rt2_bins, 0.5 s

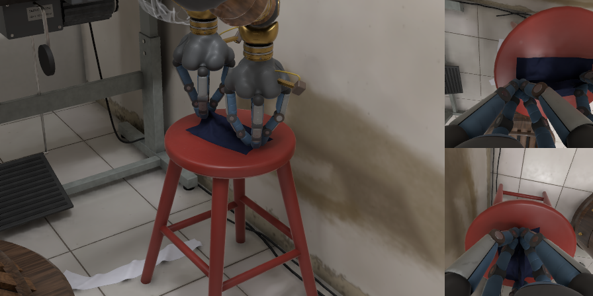R 736 -43 471, 0 -2 -100, -81 58 -1, 5, tips 0 -10 181, 9 1 183, 1 15 181, -13 -1 181. L 706 112 488, 0 0 -100, 81 -59 0, 0, tips 0 11 182, 9 0 183, -2 -8 183, -14 -1 181. Camera -4 -967 1078, 51 72 -47, 82 -57 1

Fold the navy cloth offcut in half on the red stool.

0 126 125 141 131 128 128 255 128 136 123 114 128 120 127 113 120 142 128 120 128 128 128 128 128 128 255 128 128 128 128 128 128 128 128 128 128 128 128
